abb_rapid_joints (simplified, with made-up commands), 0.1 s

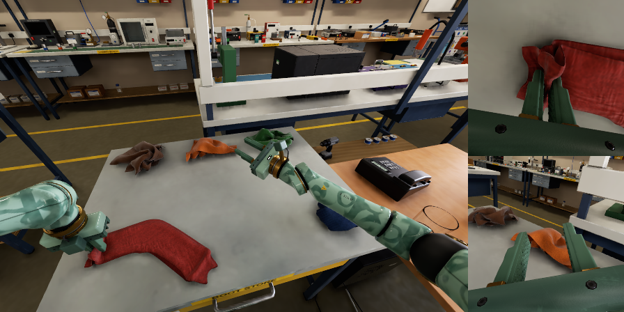R joints 54 34 -58 90 -160 0 -168, 651 -59 957, 71 71 2, 65 -66 37, 40. L joints 76 74 -87 118 100 -89 89, 405 352 816, 1 0 -100, 28 -96 0, 7. Torso joints 272. Base. Head -3 40. Camera 178 -4 1316, 76 -4 -64, -5 -100 0
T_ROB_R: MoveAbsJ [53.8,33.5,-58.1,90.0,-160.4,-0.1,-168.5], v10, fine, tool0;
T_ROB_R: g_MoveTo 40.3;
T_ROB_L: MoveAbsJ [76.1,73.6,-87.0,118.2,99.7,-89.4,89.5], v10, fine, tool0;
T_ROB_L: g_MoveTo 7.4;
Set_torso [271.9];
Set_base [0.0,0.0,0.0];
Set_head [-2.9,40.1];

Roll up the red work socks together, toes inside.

T_ROB_R: MoveAbsJ [53.8,33.6,-58.1,90.0,-160.3,-0.2,-168.5], v10, fine, tool0;
T_ROB_R: g_MoveTo 80.3;
T_ROB_L: MoveAbsJ [77.6,74.3,-86.0,119.8,102.2,-90.8,91.2], v80, fine, tool0;
T_ROB_L: g_MoveTo 5.1;
Set_base [0.0,0.1,0.0];
